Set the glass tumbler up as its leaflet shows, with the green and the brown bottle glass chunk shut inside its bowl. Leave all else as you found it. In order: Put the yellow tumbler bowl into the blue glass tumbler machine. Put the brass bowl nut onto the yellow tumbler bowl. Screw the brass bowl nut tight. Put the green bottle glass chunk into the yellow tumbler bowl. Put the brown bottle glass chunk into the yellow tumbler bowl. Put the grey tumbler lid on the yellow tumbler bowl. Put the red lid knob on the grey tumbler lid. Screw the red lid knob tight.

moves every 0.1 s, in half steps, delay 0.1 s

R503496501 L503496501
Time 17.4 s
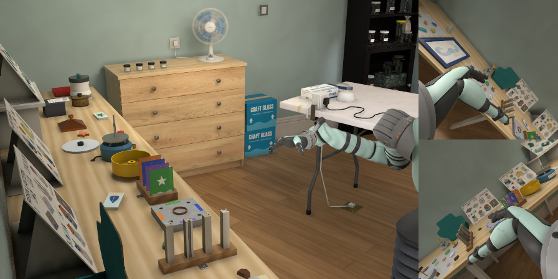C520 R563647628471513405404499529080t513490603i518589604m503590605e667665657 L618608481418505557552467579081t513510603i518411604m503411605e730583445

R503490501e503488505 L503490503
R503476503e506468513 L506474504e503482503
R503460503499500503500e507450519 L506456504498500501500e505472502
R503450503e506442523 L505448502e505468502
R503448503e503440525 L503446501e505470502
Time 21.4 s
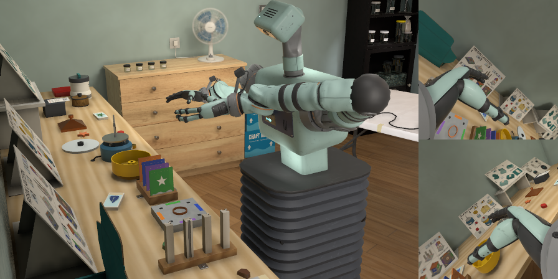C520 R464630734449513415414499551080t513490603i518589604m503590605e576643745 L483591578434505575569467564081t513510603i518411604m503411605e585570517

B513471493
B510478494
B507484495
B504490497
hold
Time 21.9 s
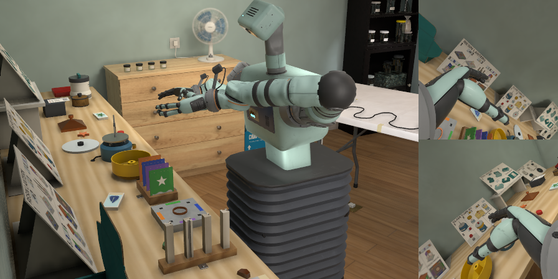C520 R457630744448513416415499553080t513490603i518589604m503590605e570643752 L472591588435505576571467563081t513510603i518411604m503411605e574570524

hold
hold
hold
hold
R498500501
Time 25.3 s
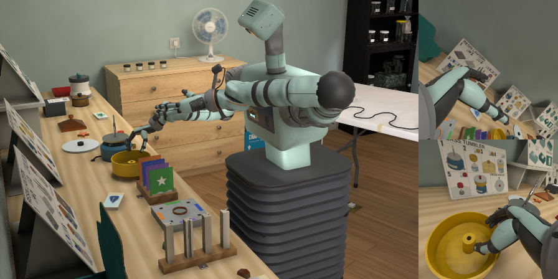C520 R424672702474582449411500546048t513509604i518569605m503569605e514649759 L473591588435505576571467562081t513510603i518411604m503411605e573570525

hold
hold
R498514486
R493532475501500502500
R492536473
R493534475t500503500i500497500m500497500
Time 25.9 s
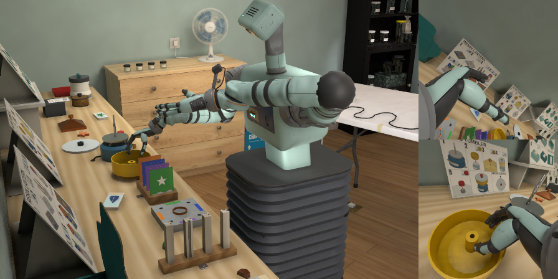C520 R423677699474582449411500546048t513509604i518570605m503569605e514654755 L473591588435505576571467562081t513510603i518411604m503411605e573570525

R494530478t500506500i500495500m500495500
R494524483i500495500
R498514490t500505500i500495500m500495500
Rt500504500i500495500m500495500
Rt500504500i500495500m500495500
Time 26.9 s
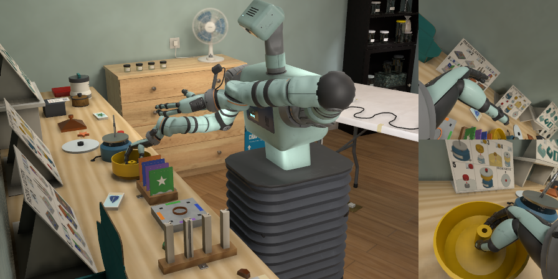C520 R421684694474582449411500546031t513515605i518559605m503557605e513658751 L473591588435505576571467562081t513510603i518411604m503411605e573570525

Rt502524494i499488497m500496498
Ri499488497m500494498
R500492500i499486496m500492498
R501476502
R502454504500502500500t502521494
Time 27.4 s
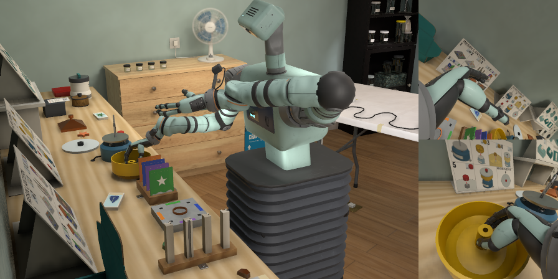C520 R421683694474582449411500546027t513519604i517558605m503558605e513658751 L473591588435505576571467562081t513510603i518411604m503411605e573570525

R499432507500510500500t502522493i500485495m501492497e477484508
R495416513500518500500t502524493i500484495m501491497
R493404519500522500500
R492396521500526500500
R490392522500528500500
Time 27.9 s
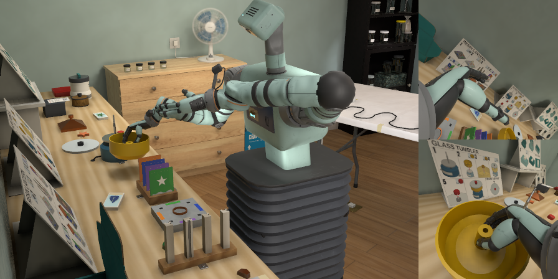C520 R419662698467582453419500558026t512519604i519557605m504558605e506654752 L473591588435505576571467562081t513510603i518411604m503411605e573570525

R489392525500530500500e431470490
R487394530500530500500e428460491
R483398539502532499500e429452495
R474412554502534499500
R467428568501534502500
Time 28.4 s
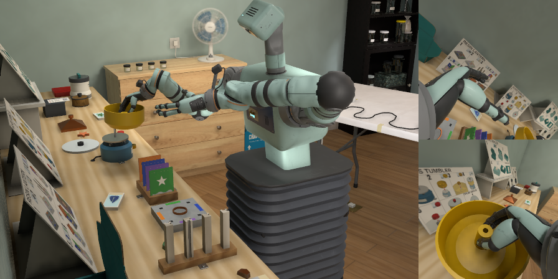C520 R414633709454582466441500581026t512519604i519557605m504558605e486643750 L472591588435505576571467562081t513510603i518411604m503411605e573570525

R461460582501532502500t504524493
R458488590500532500500
R458510590500530500500
R458522585501528502500
R467526568503524501500
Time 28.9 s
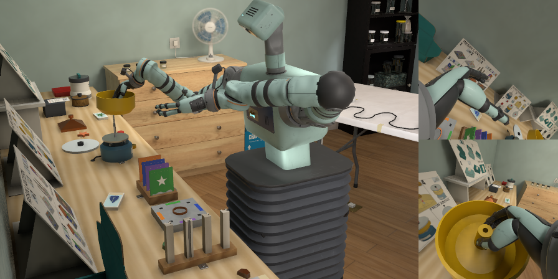C520 R401631734446582480467501594026t513519604i519557605m504558605e485638752 L473591588435505576571467562081t513510603i518411604m503411605e573570525

R480522547503516501500
R491510524501510502500
hold
hold
R504496498
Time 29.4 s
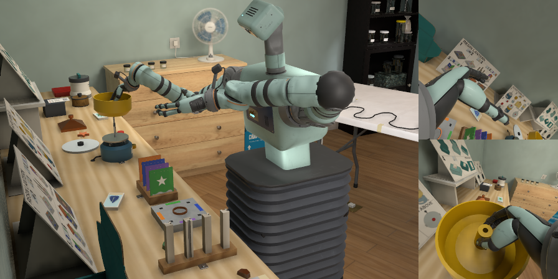C520 R398635740445582485475500597026t513519604i519557605m504558605e485639752 L472591588435505576571467562081t513510603i518411604m503411605e573570525

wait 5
R504494498
hold
hold
R503496497500500496500
R502500495502500490500
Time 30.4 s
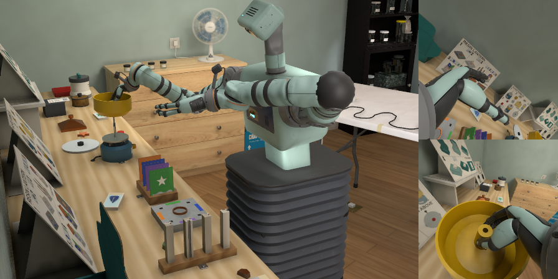C520 R398635740446583485475501597026t513519604i519557605m504558605e484638752 L473591588435505576571467562081t513510603i518411604m503411605e573570525

R500506496503500492500
R501512497500500496500
R504518498
R504524500
R504530500
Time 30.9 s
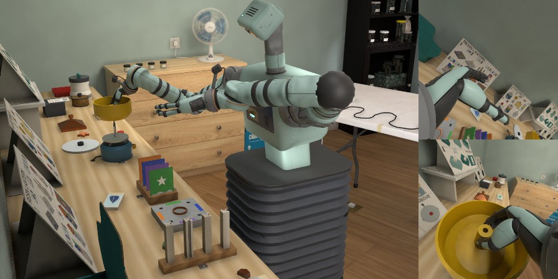C520 R398639739449585486475501597026t513519604i519557605m504558605e484639751 L472591588435505576571467562081t513510603i518411604m503411605e573570525

R504538500
R504540498
R502540499
R502542499
R504540498e516508506
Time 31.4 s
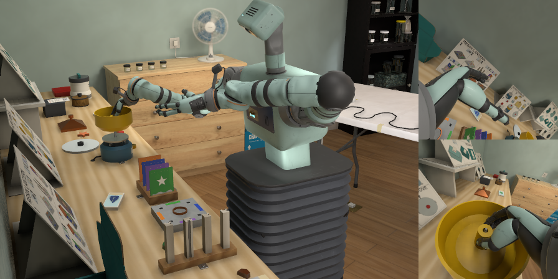C520 R398651739449585486475501597026t513519604i519557605m504558605e488643751 L472591588435505576571467562081t513510603i518411604m503411605e573570525

R504534498t504524492i498485495
R504528498
R504520498
R504512498
hold
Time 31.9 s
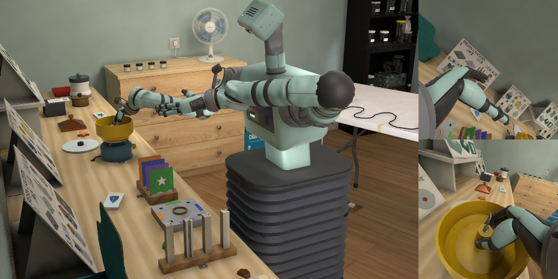C520 R398661739449585486475501597026t514519604i518558605m503558605e492646752 L472591588435505576571467562081t513510603i518411604m503411605e573570525

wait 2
R502498499t502518495i499488497m500493497
R502498499500502500500t501506499i500496499m500498499
R504496498500500500500t500499500i500501500m500501500
Rt500499500i500501500m500502500
R502498499t500498500i500501500m500502500
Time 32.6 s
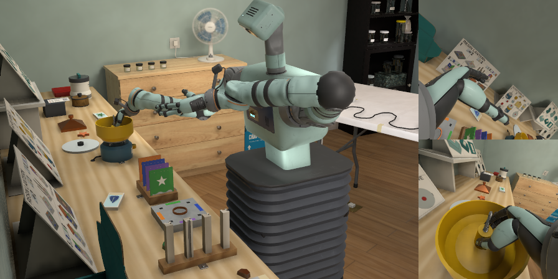C520 R398661739449585487475500597029t514518605i518559605m503559605e492646752 L473591588435505576571467562081t513510603i518411604m503411605e573570525

Rt500498500i500502500m500502500
Rt500494500i500505500m500505500
Rt500493500i500510500m500508500
Rt499494500i500507500
Rt499497500
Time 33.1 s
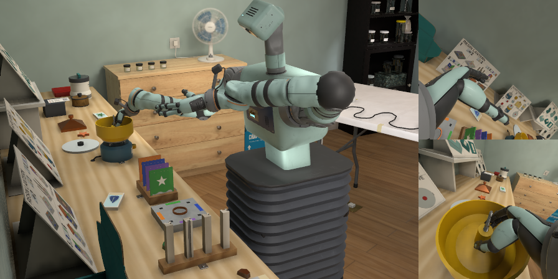C520 R398662739449585486475501597045t513511605i518568605m503567605e492646752 L473591588435505576571467562081t513510603i518411604m503411605e573570525

R504492500
R514476502
R525458506
R530446513e510488517
R532442516500498500500t500498500i500502500m500502500
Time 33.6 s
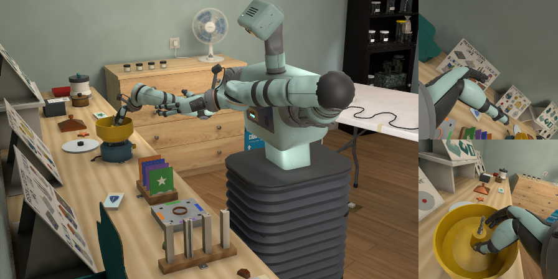C520 R401656740449585486475501597047t513509605i518569605m503569605e493645753 L472591588435505576571467562081t513510603i518411604m503411605e573570525

R527444521503492497500
R520448524506484495500t500499500i500501500
R514452531509478491500
R511454539512472488500
R510464546512470488500
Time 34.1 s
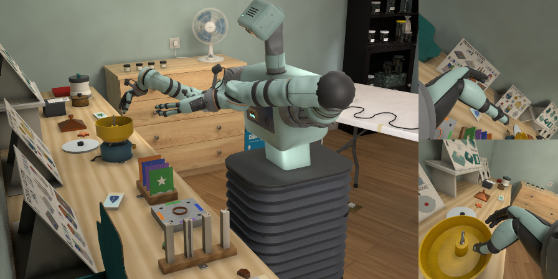C520 R407642747456588484461498592050t513508605i518571605m503571605e496639760 L473591588435505576571467562081t513510603i518411604m503411605e573570525

R509474553512470488500
R510486555515468489500
R510500550513468490500
R508516541513470490500
R505528531515470489500
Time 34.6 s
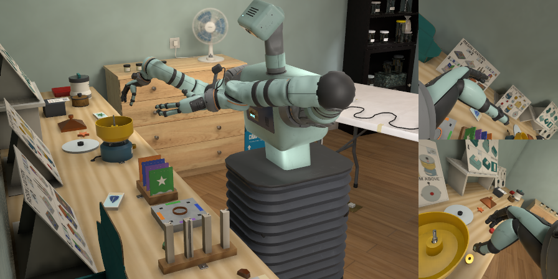C520 R410639761472595484435493575050t513508605i518571605m503571605e502633765 L473591588435505576571467562081t513510603i518411604m503411605e573570525

R505538520514470487500
R502546510512470488500
R503552505512470488500
R501554502513470490500
R502558499513468490500
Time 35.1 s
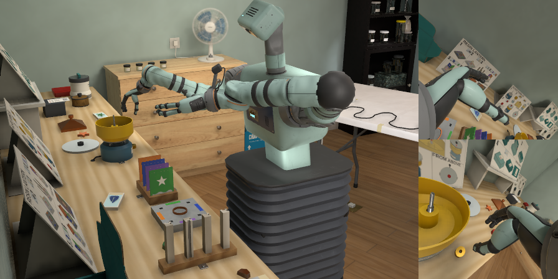C520 R410654766489599491413495549050t513508605i518570605m503571605e506636765 L472591588435505576571467562081t513510603i518411604m503411605e573570525

R501558497512468488500
R501558497513470490500
R501560497511474491500
R501558497506484495500
R502552499
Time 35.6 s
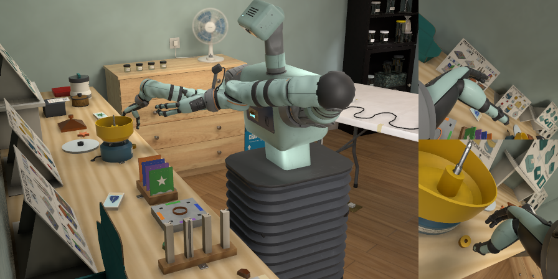C520 R410672766500600499403500526050t513508605i518570605m503571605e506640763 L472591588435505576571467562081t513510603i518411604m503411605e573570525

R504530498500500500500
R504506498
hold
hold
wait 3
R502518499
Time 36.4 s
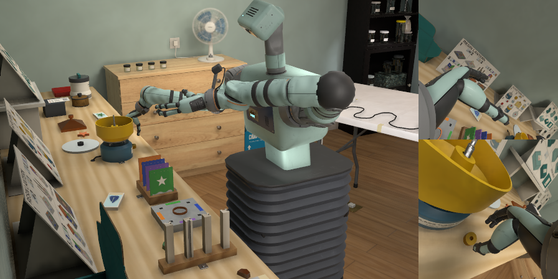C520 R410676766500600499403500526050t513508605i518570605m503571605e506642762 L472591588435505576571467562081t513510603i518411604m503411605e573570525

R500540500502500499500
R500546500
R502542499t500503500i500497500m500497500
R504538498t500505500i500495500m500495500
R502530499i500495500
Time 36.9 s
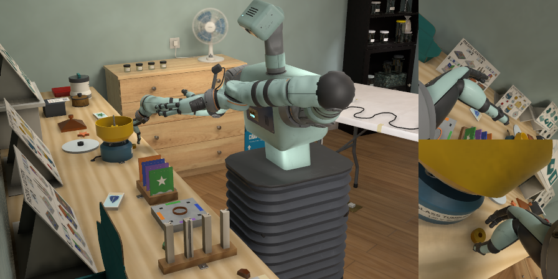C520 R410689766500600500403500526045t513510605i518568605m503568605e506647759 L472591588435505576571467562081t513510603i518411604m503411605e573570525

R502514499501502502500t500505500i500495500m500495500
Rt500504500i500495500m500495500
R503498501500500500500t500504500i500495500m500495500
Rt500504500i500495500m500495500
Rt500504500i500495500m500495500
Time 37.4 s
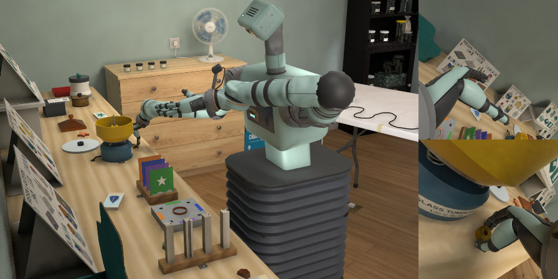C520 R410691766500600500404500526034t513515605i518561605m503562605e506648758 L473591588435505576571467562081t513510603i518411604m503411605e573570525

Rt500505500i500495500m500495500
Rt500505500i500495500m500495500
Rt500502500i500499500m500495500
Rt500500499m500495500
Rt500508498i500494498m500499499
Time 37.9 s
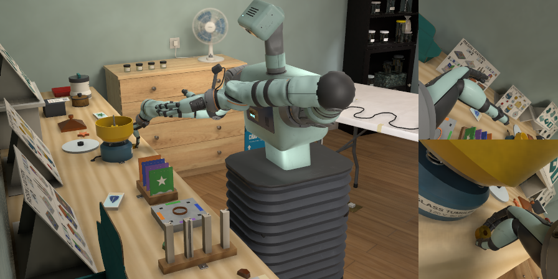C520 R410691766500600500404500526026t513518605i518558606m503555606e506648758 L473591588435505576571467562081t513510603i518411604m503411605e573570525

Rt501516496i499490497m500497498
hold
hold
Rt501515497i500490498
Rm501497499
hold
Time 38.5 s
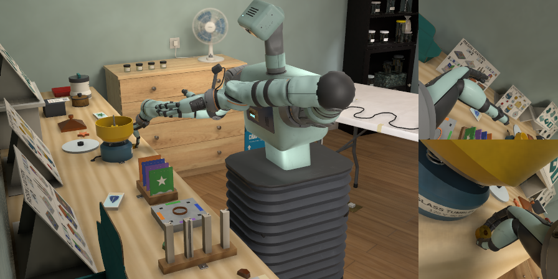C520 R410691766500600500404500526023t512520604i518557605m503555605e506648758 L473591588435505576571467562081t513510603i518411604m503411605e573570525

R502498499t502515496i499489497m501496499
Rt502516496
R502488499t502517495i499488496m500495498
R503470501t503519495i499487496
R507448501500498500500
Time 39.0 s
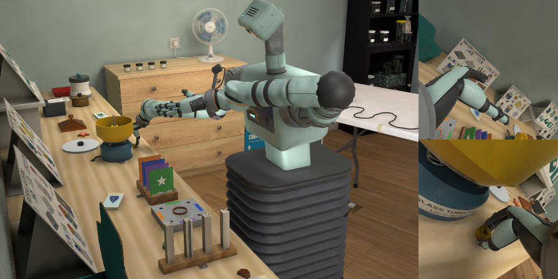C520 R410691766500600500404500526023t512520604i518556606m504555605e506647758 L473591588435505576571467562081t513510603i518411604m503411605e573570525

R512432503500494500500
R519418507500492500500e511470524
R525406511500490500500
R527402510500486500500
R527400510500486500500
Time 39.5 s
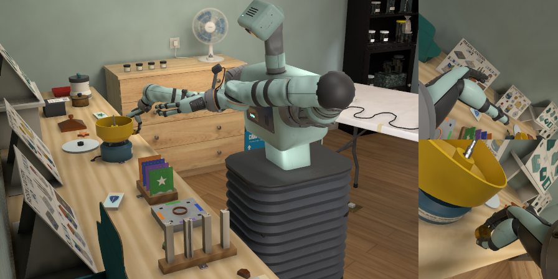C520 R414669768500600500402500519022t513520604i518556605m503554605e510637766 L473591588435505576571467562081t513510603i518411604m503411605e573570525

R524400504499486498500
R517398494499484498500
R500408476500482500500
R477424451500478500500
R458448433500478500500e446466492
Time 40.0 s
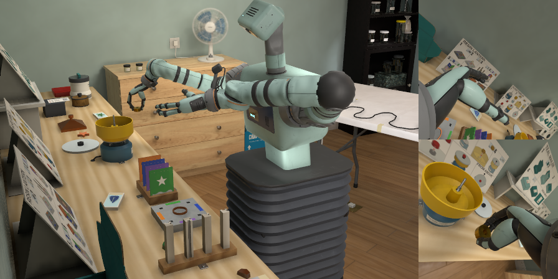C520 R417644765500600501400500504022t513520604i518556605m503554605e507623771 L473591588435505576571467562081t513510603i518411604m503411605e573570525

R448476425500482500500e440476484
R444494422498484501500e440482479
R446504426498486501500e440488475
R453506436498490501500e446494474
R464504450499492503500e459502477
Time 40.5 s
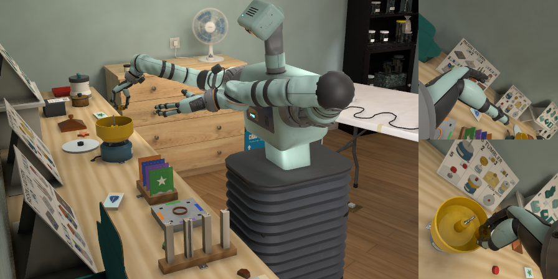C520 R402641745501600501401501488022t513520604i518556605m503554605e491618765 L472591588435505576571467563081t513510603i518411604m503411605e573570525

R479502468499494503500
R493498485
hold
hold
hold
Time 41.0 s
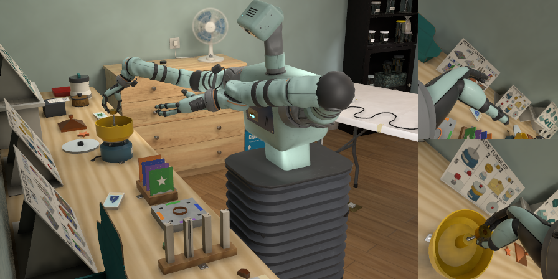C520 R397642740500600500401500484022t513520604i518556605m503554605e488618764 L472591588435505576571467562081t513510603i518411604m503411605e573570525

hold
hold
R502496499
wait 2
R504504500
R504512500
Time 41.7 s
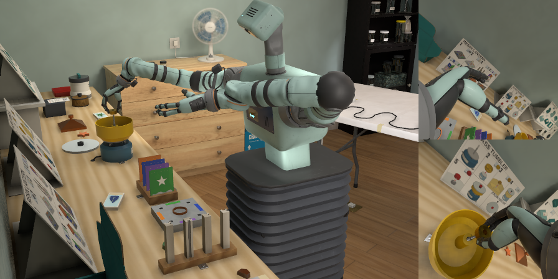C520 R397642740500600500401500484022t513520604i518556605m503554605e488618763 L472591588435505576571467562081t513510603i518411604m503411605e573570525

R504514498
R504514498
R504514498
R502514499
R503514501
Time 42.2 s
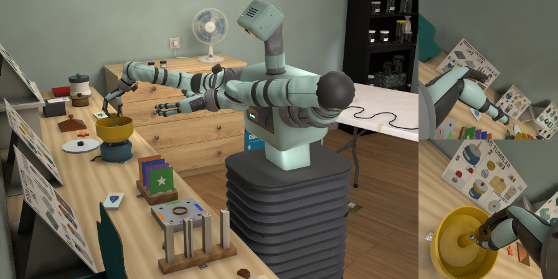C520 R397648740500600500401500484022t513520604i518556605m503554605e489622763 L472591588435505576571467562081t513510603i518411604m503411605e573570525

R504514500
R504514498
R502514499
R502514499
R504512498
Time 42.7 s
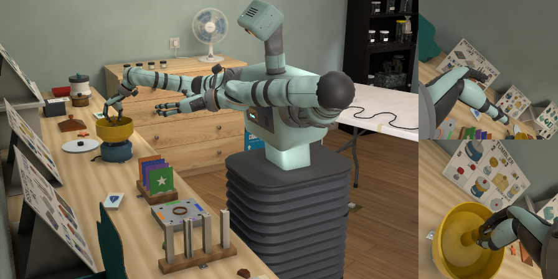C520 R397652740500600500401500484022t513520604i518556605m503554605e489624763 L473591588435505576571467562081t513510603i518411604m503411605e573570525

R504506498
hold
hold
R504498500500526500500i499486495m500496499
R504498500500554500500e497494499
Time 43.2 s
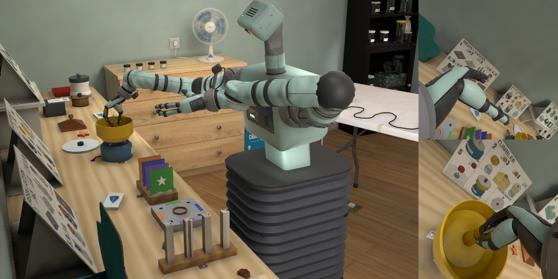C520 R397655740500600500401500484022t513521604i518557606m503555605e490625763 L473591588435505576571467562081t513510603i518411604m503411605e573570525

R504498500499574498500
R506498499499592498500
R506498499500600500500
R504498500501600502500e446504459
R504496500502600499500
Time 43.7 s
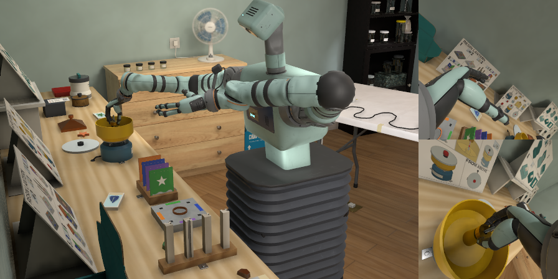C520 R398655740500600499422501563022t513521604i518557605m503555605e481622758 L472591588435505576571467563081t513510603i518411604m503411605e573570525

R504498498502598499500
R504498498502582499500
R504496498502562499500t502514496i499488497m500497499e457476465
R503496501502538499500t501505499i500496499m500499500
R503496501500510500500t500499500i500501500m500501500e490478498
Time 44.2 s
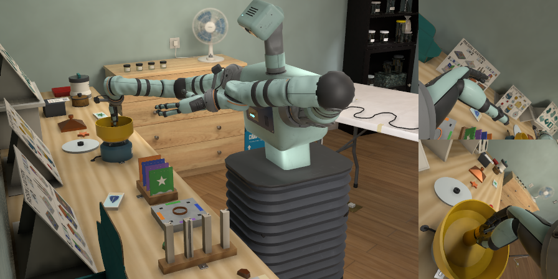C520 R398655740500600500483500599022t513521604i518557605m503554605e470621748 L472591588435505576571467562081t513510603i518411604m503411605e573570525

R502496499500470500500t500499500i500502500m500502500e514486520
R502498499500436500500t500499500i500502500m500502500
R502498499498412501500t500498500i500502500m500502500e553512548
R502496499498398501500t500496500i500503500m500504500
R502496499500394500500
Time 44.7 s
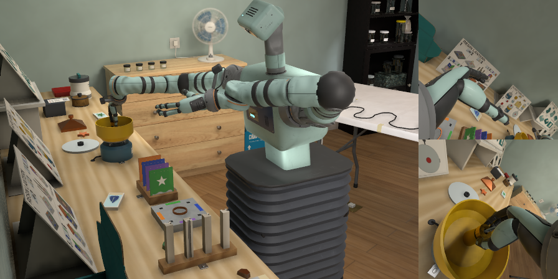C520 R398655739500600499440501580029t513518605i518561605m503558605e480618758 L473591588435505576571467562081t513510603i518411604m503411605e573570525

R502496499500392500500t500498500i500501500m500504500
R504496498498392501500i500499500e546508529
R504494498498392501500t500501500i500499500m501501500
R503496501498392501500
R501498502498394501500m501500500e485532483
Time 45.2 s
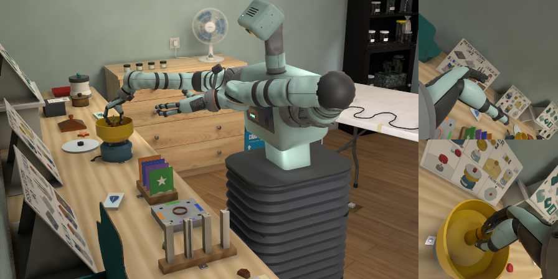C520 R398655739501600501400501499034t513516605i518562605m503562605e490619764 L473591588435505576571467562081t513510603i518411604m503411605e573570525

R502496499498394501500t499500500
R503496497498398501500t499503500m500497500
R503496497498436501500t499505500m500495500
R504496498500476500500t500505500
Rt500501500m500495500
